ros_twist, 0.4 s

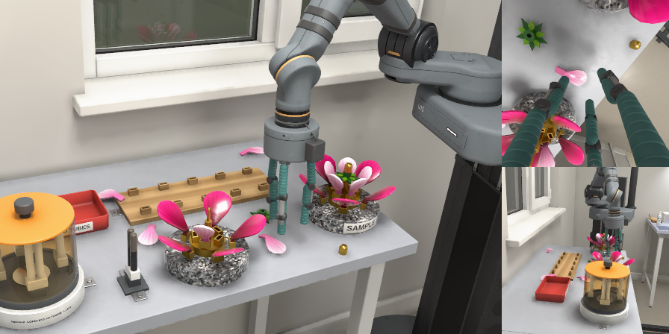R 537 171 71, -2 9 -100, -100 7 3, 57. Base. Camera 950 1155 746, -28 -84 -47, -96 28 7

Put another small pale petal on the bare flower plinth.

twist: {linear: {x: 0.043, y: 0.032, z: -0.044}, angular: {x: -0.09, y: -0.05, z: 0.50}}
gripper: {position: 0.057}
cmd_vel: {linear: {x: 0.000, y: 0.000}, angular: {z: 0.000}}
